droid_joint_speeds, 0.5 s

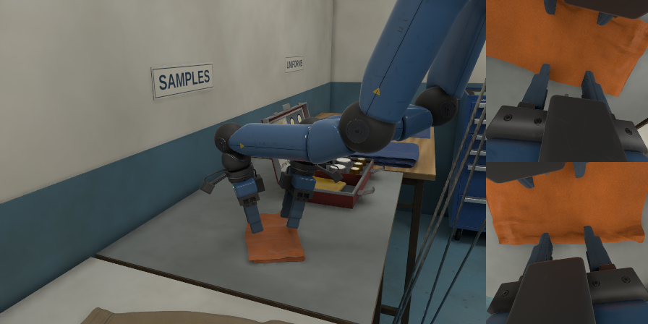R joints -44 10 79 0 -75 -1, 418 105 46, 17 16 -97, 70 -72 0, 50. L joints -1 14 72 9 -96 -134, 483 170 45, -17 -16 -97, -69 72 1, 50. Torso joints 798. Base. Camera 0 891 457, 56 -78 -28, -82 -57 -3

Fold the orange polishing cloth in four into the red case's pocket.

[-0.05, 0.06, -0.17, -0.07, 0.11, 0.29, 0.47, -0.05, 0.04, -0.16, -0.02, 0.07, -0.18, 0.47, 0.000, 0.000, 0.000, 0.000]
